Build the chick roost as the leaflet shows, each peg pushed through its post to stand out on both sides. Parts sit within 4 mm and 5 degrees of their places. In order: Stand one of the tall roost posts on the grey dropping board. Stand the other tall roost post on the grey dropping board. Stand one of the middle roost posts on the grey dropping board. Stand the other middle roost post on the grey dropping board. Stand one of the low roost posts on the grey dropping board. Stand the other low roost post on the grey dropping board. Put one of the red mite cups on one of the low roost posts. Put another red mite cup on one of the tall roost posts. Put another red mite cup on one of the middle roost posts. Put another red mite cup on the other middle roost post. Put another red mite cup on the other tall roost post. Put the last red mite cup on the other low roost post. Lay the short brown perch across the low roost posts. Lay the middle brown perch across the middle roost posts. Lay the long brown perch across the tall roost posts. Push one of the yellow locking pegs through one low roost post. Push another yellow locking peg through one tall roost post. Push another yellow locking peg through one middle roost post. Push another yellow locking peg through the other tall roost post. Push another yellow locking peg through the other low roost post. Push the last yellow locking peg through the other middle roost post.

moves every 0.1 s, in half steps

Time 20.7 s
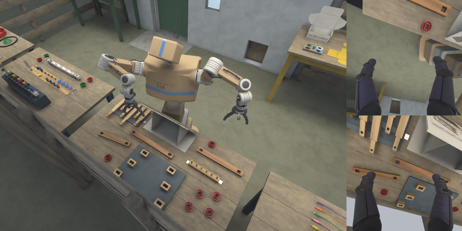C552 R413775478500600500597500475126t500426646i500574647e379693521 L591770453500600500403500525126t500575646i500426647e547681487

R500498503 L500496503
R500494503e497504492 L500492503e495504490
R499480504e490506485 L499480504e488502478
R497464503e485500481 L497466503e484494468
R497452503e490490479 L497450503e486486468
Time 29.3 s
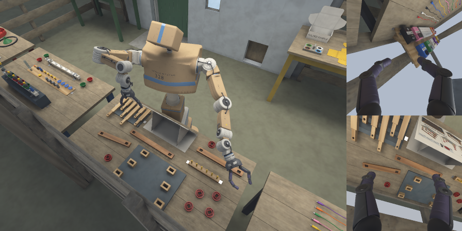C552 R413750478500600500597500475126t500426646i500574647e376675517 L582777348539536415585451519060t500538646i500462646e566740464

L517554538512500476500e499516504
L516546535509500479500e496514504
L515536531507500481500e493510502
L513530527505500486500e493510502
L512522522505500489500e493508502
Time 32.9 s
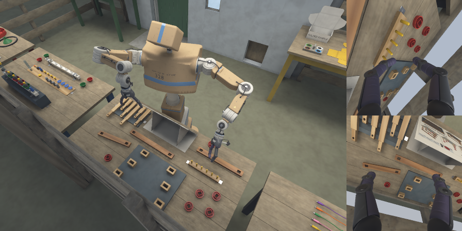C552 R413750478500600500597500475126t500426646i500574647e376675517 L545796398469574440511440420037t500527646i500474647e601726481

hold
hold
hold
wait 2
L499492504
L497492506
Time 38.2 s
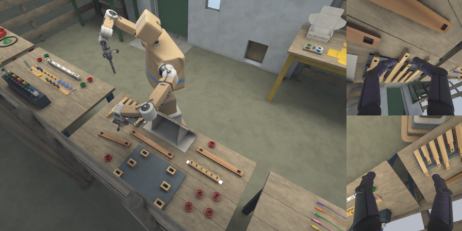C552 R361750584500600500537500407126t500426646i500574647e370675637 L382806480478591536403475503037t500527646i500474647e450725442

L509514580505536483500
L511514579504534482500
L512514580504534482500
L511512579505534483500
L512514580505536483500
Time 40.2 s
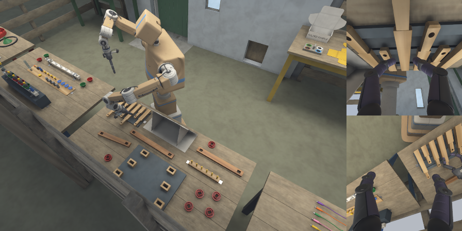C552 R360750585500600500537500407126t500426646i500574647e370675637 L388821518529586541418500558037t500527646i500474647e416731482

L504540501
L506532500
L504520498
L506512500
L504504501
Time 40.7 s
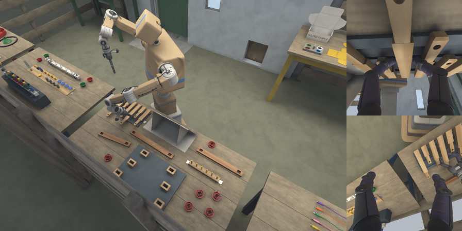C552 R360750585500600500537500407126t500426646i500574647e370675637 L388828518529587541418500558037t500527646i500474647e416736488

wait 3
Lt500496500i500505500
hold
Lt500495500i500505500
Lt500499500i500501500
Lt500487496i500520493
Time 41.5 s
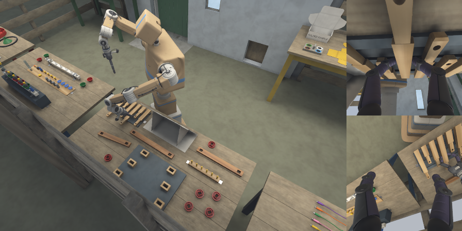C552 R360750585500600500537500407126t500426646i500574647e370675637 L388828518529587541418500558031t500524646i500476647e416736488

Lt500475489i500537481
Lt500466482i500547470
Li500545472
L506492500t500467483i500546472
L506486500i500546471
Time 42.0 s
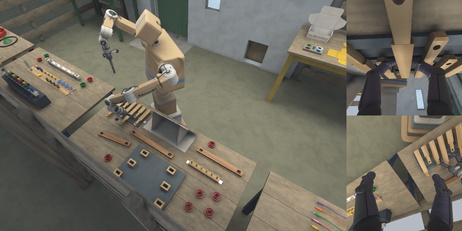C552 R360750585500600500537500407126t500426646i500574647e370675637 L388828518529587541418500558027t500522645i500478646e416736488

L506478500
L506470500
L506460500
L506454500
L506460500
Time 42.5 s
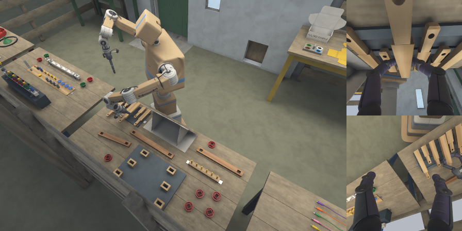C552 R360750585500600500537500407126t500426646i500574647e370675637 L388819518528587541418500558027t500522645i500478646e416731482

L506478500
hold
hold
hold
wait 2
L510498501
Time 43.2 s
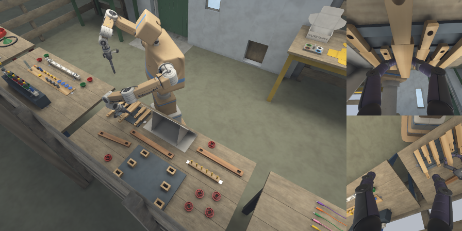C552 R360750585500600500537500407126t500426646i500574647e370675637 L388818518529587541418500558027t500522645i500478646e416730481

hold
hold
hold
L502474486496498504500
L501450467492496509500
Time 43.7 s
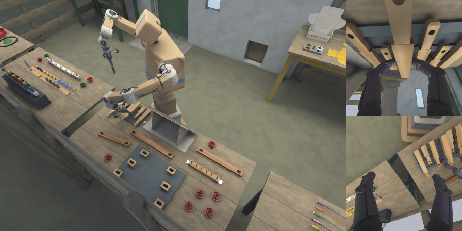C552 R360750585500600500537500407126t500426646i500574647e370675637 L389817517528587540418500558027t500522645i500478646e417729479

L500432439485494513500
L502432419479496516500e531438436
L503436407474496519500e534428438
L503442401472496521500e538428445
L503450398469498521500e538442454
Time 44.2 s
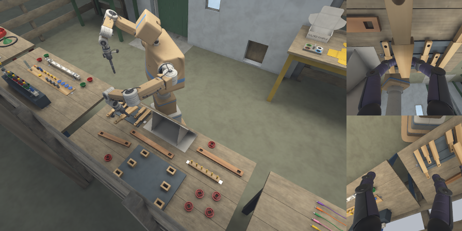C552 R360750585500600500537500407126t500426646i500574647e370675637 L387801496512597523416497554027t500522645i500478646e426713461

L502456397468498519500
L501460394467498518500e535452472
L503462392468498519500e533454476
L504466394467500521500e538462475
L504468391467500521500
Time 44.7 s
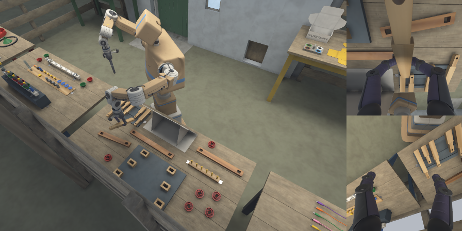C552 R360750584500600500537500407126t500426646i500574647e370675637 L387792468493600495416497554027t500522645i500478646e437701452

L506474392465500519500
L504474391465500519500
L504476394465500519500
L506476392465500519500
L506478390464500521500
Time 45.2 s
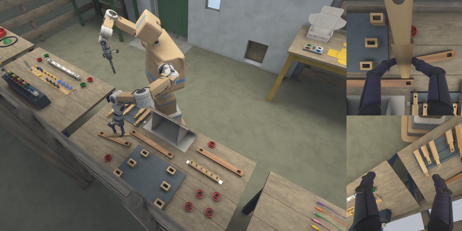C552 R360750584500600500537500407126t500426646i500574647e370675637 L386786439476591467416498554027t500522645i500478646e448699445

L507480391464500521500
L507480391465502522500e552532469
L507480391465502522500e556536470
L507482388465502522500e556538473
L506484390465502522500e555538477
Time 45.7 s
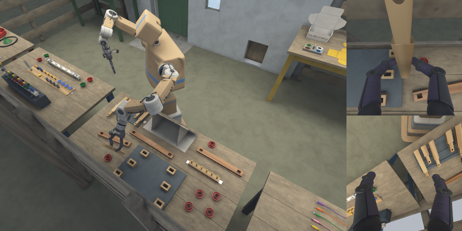C552 R361750584500600500537500407126t500426646i500574647e370675637 L387781409461572443417499556027t500522645i500478646e462705437

L507484388465502522500e559546479
L509488395467502521500e555550483
L510506432476500513500e531544494
L505526474487500507500
L500528500
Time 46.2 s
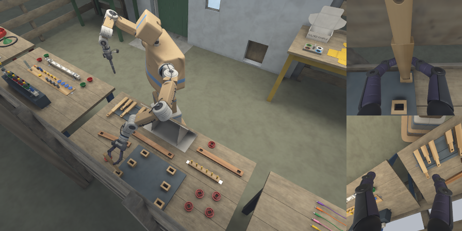C552 R361750584500600500537500407126t500426646i500574647e370675637 L388782388452552429417500556027t500522645i500478646e472715434

L500518506
L500506506
hold
hold
hold
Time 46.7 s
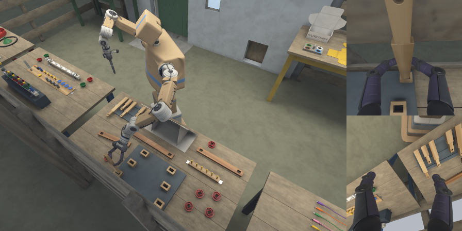C552 R361750584500600500537500407126t500426646i500574647e370675637 L388785388452552429417500556027t500522645i500478646e472716434

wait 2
L499496504
L497494506
L497494506
L499494504
hold
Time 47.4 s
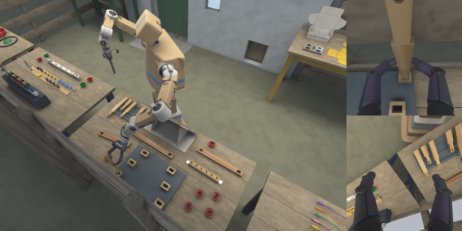C552 R361750584500600500537500407126t500426646i500574647e370675637 L387785389452552429417500556027t500522645i500478646e471716434

hold
hold
L503502503
L503506503499500501500
L504508504
L504508504497502500500
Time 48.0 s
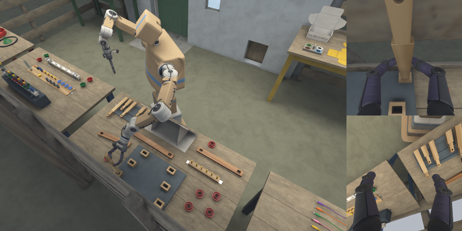C552 R361750584500600500537500407126t500426646i500574647e370675637 L387787389451551429417500556027t500522645i500478646e471717434

L503508503
L503506503497500500500
L502506504
L502506504
L500506503
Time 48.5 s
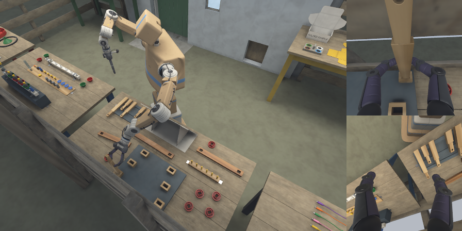C552 R361750584500600500537500407126t500426646i500574647e370675637 L387789389451550428418500557027t500522645i500478646e470718434

L503508503
L502508504
L502506504
L500506503
L503508503
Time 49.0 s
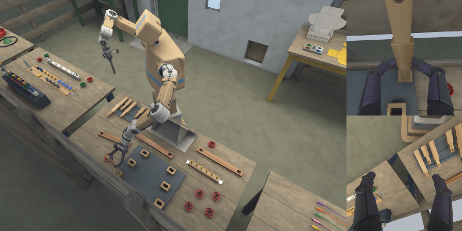C552 R361750584500600500537500407126t500426646i500574647e370675637 L387792389451550429418500557027t500522645i500478646e469719435

L503508503
L503506503
L500506503
L502508504e496512502
L502508504e499516501
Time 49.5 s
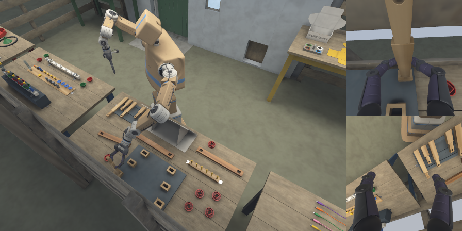C552 R361750584500600500537500407126t500426646i500574647e370675637 L387796389451550429418501557027t500522645i500478646e468721435

L503504503e499512501
Le496506502
L500496503
L500496503
hold
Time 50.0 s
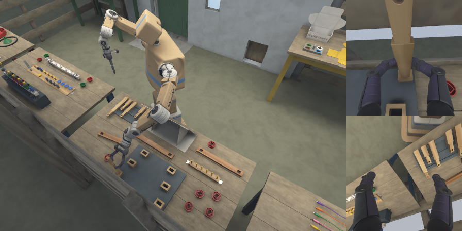C552 R361750584500600500537500407126t500426646i500574647e370675637 L387796389451550428418500557027t500522645i500478646e468722435

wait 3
Lt500478491i500533485
Lt500495499i500509498
Lt500501500i500499500
Lt500503500i500497500
Lt500506500i500494500
Lt500508500i500493500
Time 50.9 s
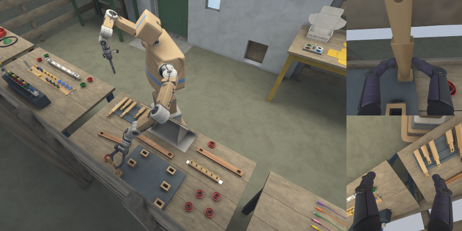C552 R361750584500600500537500407126t500426646i500574647e370675637 L387796389451550429418501557035t500526645i500474646e468722435

hold
Lt500503500i500497500
L503492506
L510482515
L519472526
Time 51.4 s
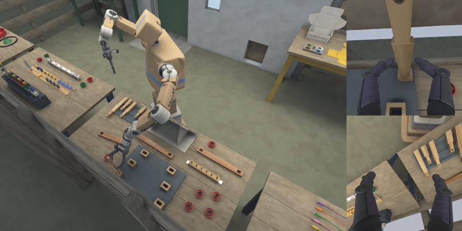C552 R360750584500600500537500407126t500426646i500574647e370675637 L388795390451550429418500557046t500532645i500469647e469722435

L525464538503500500500
L525468543507498498500i500502500
L521486545520492497500t500490498i500516496
L518504542530488495500t500498501i500502500
L517512541535486492500t500486497i500520494
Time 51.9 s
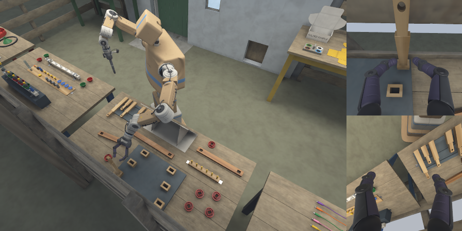C552 R361750584500600500537500407126t500426646i500574647e370675637 L393791400455559433415495553032t500526645i500478645e475719434

L517514541535486492500t500502501i500495502
L517514541537486491500
L517514541537486491500
L518512542537484491500
L517514541535484492500
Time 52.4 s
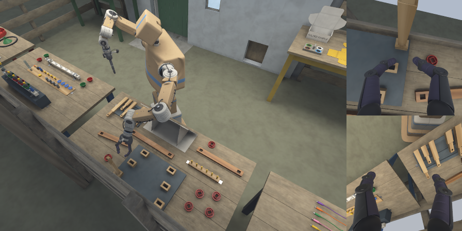C552 R361750584500600500537500407126t500426646i500574647e370675637 L398796410467581451409487539037t500528646i500474647e471717434

L517514541535486492500
L517514541535486492500
L517514541538486492500
L517516541538486492500
L517516541535488492500
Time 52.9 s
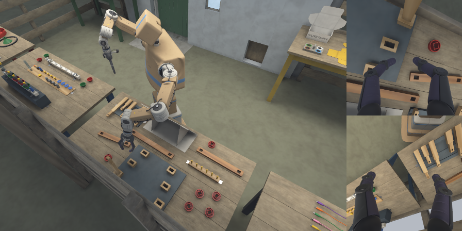C552 R361750584500600500537500407126t500426646i500574647e370675637 L402801420478595476404484523038t500528646i500473647e468717435

L517514541535488492500
L517516541537486493500
L517516541537486493500
L519516541535486492500
L518516539535486492500
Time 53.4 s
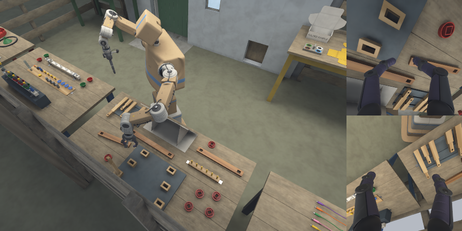C552 R361750584500600500537500407126t500426646i500574647e370675637 L406806431486599504401486506038t500528646i500473647e467719435

L518518539537486493500
L517516541537486493500
L517516541535488492500
L517516541535488492500
L517514538532488495500
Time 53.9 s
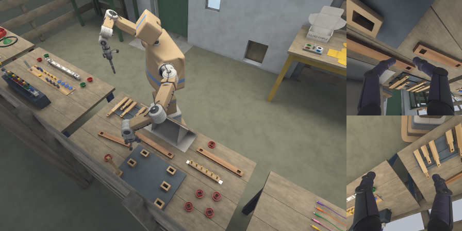C552 R361750584500600500537500407126t500426646i500574647e370675637 L411811441491594534401493491038t500528646i500473647e464724436

L516512532530488495500
L513510527523490497500
L509506520514494497500
L506502514507498498500
hold
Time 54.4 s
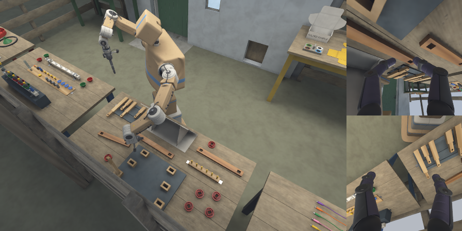C552 R361750584500600500537500407126t500426646i500574647e370675637 L413814447491587549401499483038t500528646i500473647e462727437

L502496504500500500500
hold
B500500499
B499498493
B497496482
B496493469
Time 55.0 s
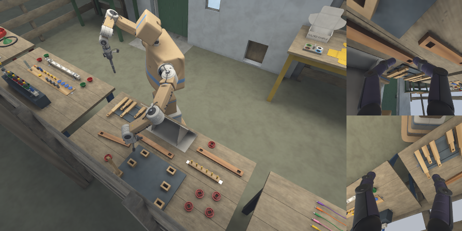C552 R361750587500600500535500406126t500426646i500574647e371675640 L411814448492587549401499486038t500528646i500473647e459727438

B494491458
B492489448
B490487438
B489485430
B489484424
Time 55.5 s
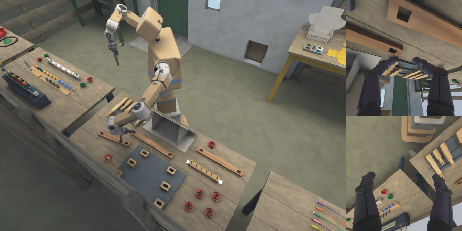C552 R368750614500600500517500401126t500426646i500574647e388675664 L389814468502587550400499505038t500528646i500473647e435727448

B488483421
B487482418
B487482415
B488483417
B488483422
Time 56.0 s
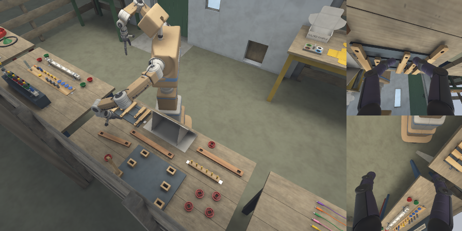C552 R387750650500600500488500401126t500426646i500574647e420675691 L366814504516587547406499534038t500528646i500473647e404727472

L503498500 B488484426
B489485432
B491488441
B493489450
B495492461
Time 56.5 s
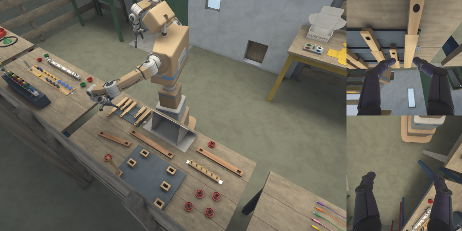C552 R409750673500600500465500406126t500426646i500574647e451675706 L355814536526587542416499554038t500528646i500473647e385727496

B496494473
B498497485
hold
hold
hold
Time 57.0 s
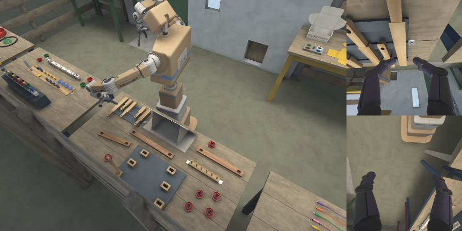C552 R414750678500600500460500408126t500426646i500574647e458675708 L353814543529587541419499559038t500528646i500473647e381727502

hold
hold
L510518498
L514540491499498499500
L515550490
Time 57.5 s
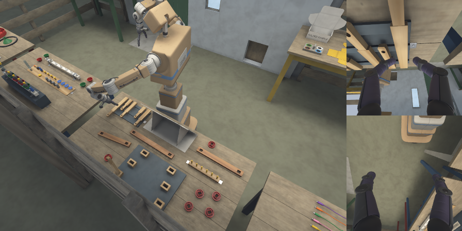C552 R414750678500600500460500408126t500426646i500574647e458675708 L354818542529587541419500558038t500528646i500473647e381730503

L510546495
L506538500
L506526500
L504516501
L504508501
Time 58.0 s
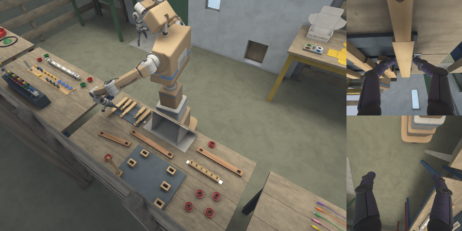C552 R414750678500600500460500408126t500426646i500574647e458675708 L355827541529587541418500558038t500528646i500473647e381735506

hold
hold
hold
Lt500496500i500505500
hold
Lt500496500i500505500
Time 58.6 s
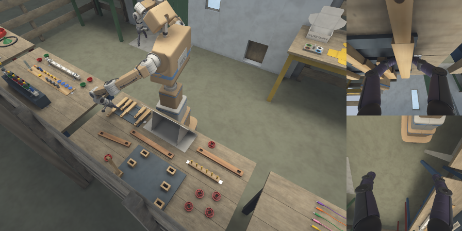C552 R414750678500600500460500408126t500426646i500574647e458675708 L355828542529587541418500558033t500525646i500476647e381735506

Lt500499500i500501500
Lt500488496i500519493
Lt500475490i500536482
Lt500466483i500547470
L504488501t500467483i500545472
L504480501t500467483i500546472
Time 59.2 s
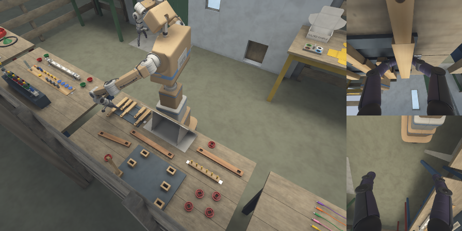C552 R414750678500600500460500408126t500426646i500574647e458675708 L355828542529587541418500558027t500522645i500478646e381735506

L504472501i500546471
L503466500
L504458501
L504454501
L504468501
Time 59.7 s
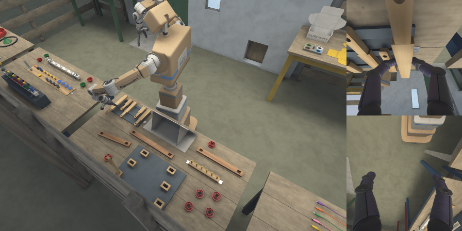C552 R414750678500600500460500408126t500426646i500574647e458675708 L355819542528587541418500558027t500522645i500478646e382730502

hold
hold
L504496501
L503492500
L493476496500502508500
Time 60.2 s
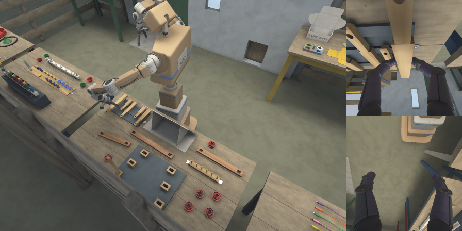C552 R414750678500600500460500408126t500426646i500574647e458675708 L355818541529587541418500558027t500522645i500478646e382729501

L480460489498506517500
L467444482496510524500
L457436481495512528500
L454436481494514530500
L453440480492514531500
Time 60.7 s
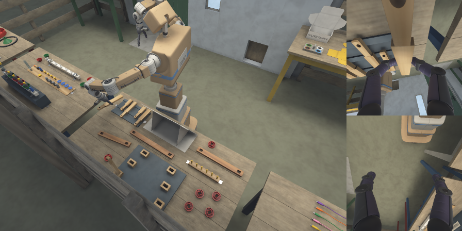C552 R414750677500600500460500408126t500426646i500574647e458675708 L345805537513592536425486565027t500522645i500478646e384722495

L451442481491512533500
L453446483491512533500
L454452484490512531500
L453456486488512530500
L457462487488510527500
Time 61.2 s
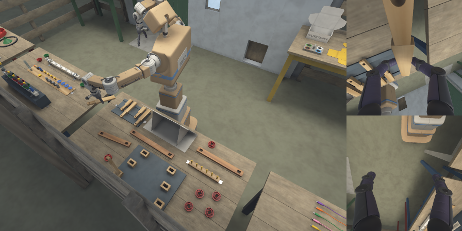C552 R414750677500600500460500408126t500426646i500574647e458675708 L331793532490596528439472574027t500522645i500478646e387716491

L461468488488508524500
L469476492491508521500
L480482495493506516500
L491488497495502509500
L497492500
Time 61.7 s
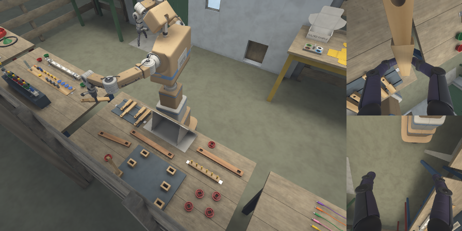C552 R414750677500600500460500408126t500426646i500574647e458675708 L323788530476595522448469580027t500522645i500478646e387714490

hold
hold
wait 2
L506498500
hold
hold
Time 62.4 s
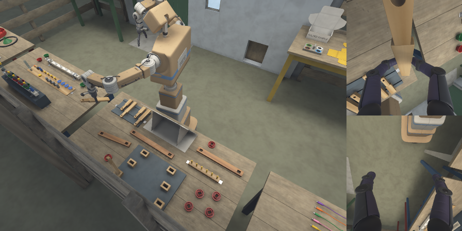C552 R414750678500600500460500408126t500426646i500574647e458675708 L323788530476595521448469580027t500522645i500478646e387714491

hold
B499501501
B495504506
B489509514
B483515523
L506496494501500501500 B477520530
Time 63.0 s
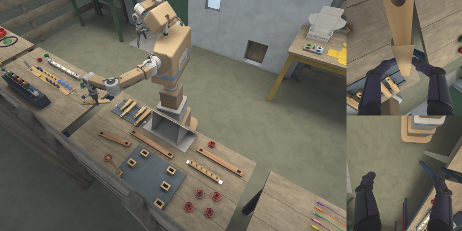C552 R413751671500600500464500407126t500426646i500574647e456675703 L328788520476595520445470578027t500522645i500478646e394714482

L504498496 B472524537
B467527543
B462531550
B457535555
B455537558
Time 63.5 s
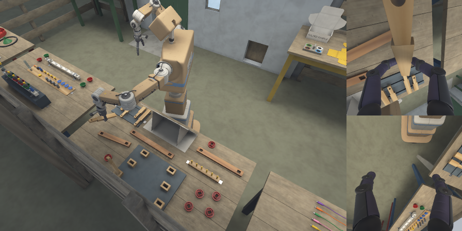C552 R414750640500600500479500402126t500426646i500574647e451675678 L354788477472595516433469568027t500522645i500478646e425714450

B453538561
B451539563
B450540564
B450540564
B451539563
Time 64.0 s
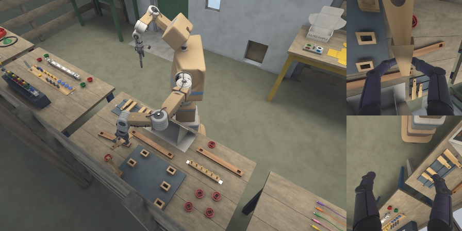C552 R423750596500600500502500400126t500426646i500574647e450675642 L400788424469595510420469551027t500522645i500478646e475714415

B453538561
B456536558
B458534555
B462531549
B467527542
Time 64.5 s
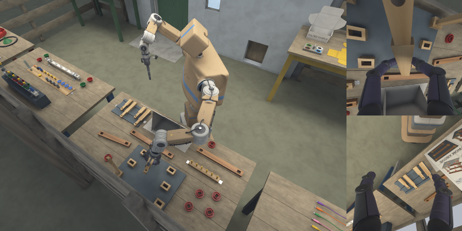C552 R439750561500600500522500402126t500426646i500574647e456675612 L451788388468595504411469534027t500522645i500478646e526714393

B471524537
B477519530
B483514522
B489510515
B496504506
